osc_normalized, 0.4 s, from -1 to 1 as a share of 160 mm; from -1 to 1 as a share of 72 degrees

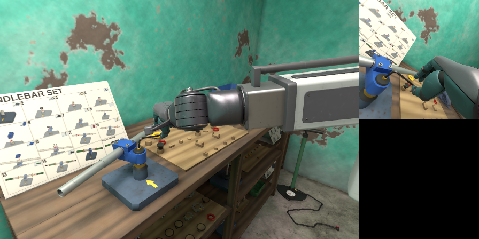R 540 404 172, 47 -16 -87, 87 -11 48, 18, tips 15 30 122, 23 64 123, 7 64 123, -8 31 78, -18 32 70. Base. Camera 16 683 433, 78 -52 -36, -55 -84 2

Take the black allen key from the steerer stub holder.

[0.034, 0.003, 0.016, 0.024, 0.199, 0.074, 0.60, 0.000, 0.000, 0.000, 0.000, 0.000, 0.000, 0.000, 0.000, 0.000, 0.000, 0.000, 0.000, 0.000, 0.000, 0.000, 0.000, 0.000, 0.000]
